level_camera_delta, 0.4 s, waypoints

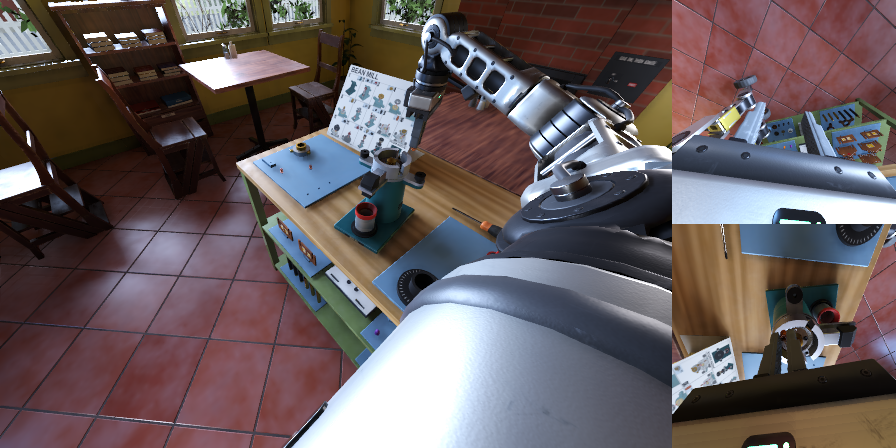R 196 299 558, -1 100 0, -52 -1 -85, 9. L -392 339 -2, 0 100 0, -21 0 98, 52. Base. Head -42 47. Camera 1343, 0 73 68, 100 0 0

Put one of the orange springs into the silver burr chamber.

R481514544501517499491 L500500500500500500500 B500500500
